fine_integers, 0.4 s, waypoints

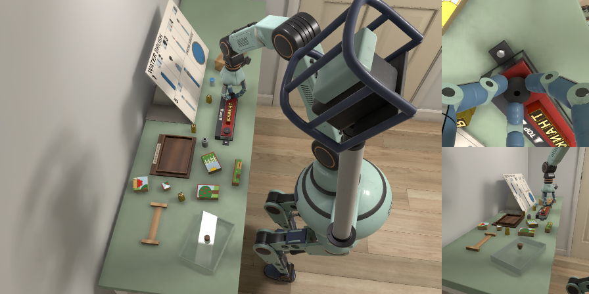R 375 -248 52, 0 0 -100, -59 81 0, 22, tips 0 -17 146, 17 10 146, -17 10 146. Base. Camera 90 792 1243, 17 -54 -82, -95 -30 0
37458,-24755,5248,9739,-29852,18,2156,0,-1715,14592,1693,997,14624,-1707,950,14602,0,0,0

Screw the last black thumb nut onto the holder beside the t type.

37510,-24768,4565,9743,-29853,17,644,0,-1014,14294,607,375,14122,-663,475,14126,0,-1,0
